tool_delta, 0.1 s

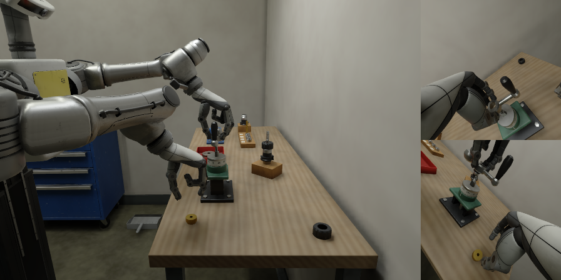R -64 326 648, 0 100 0, 96 0 26, 26, tips 14 21 134, 17 80 136, 7 47 81, -11 43 72. L 11 220 816, 0 100 0, -100 0 7, 23, tips 15 -30 134, 26 -70 135, 7 -68 135, -11 -47 60. Camera 413, -1 28 96, 100 3 0

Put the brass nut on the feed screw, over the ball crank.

R500500501500500500501t500500499i500500501m500500500r500501500 L500500500500500500485t501478493i497514496m500508496r500501500
